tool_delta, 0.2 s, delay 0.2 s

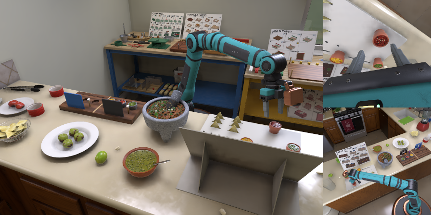R 488 622 897, 9 95 -28, 95 0 32, 66. Base. Camera 738, -3 54 84, 100 5 0

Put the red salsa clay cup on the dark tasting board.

R492513536499499500500 B500500500
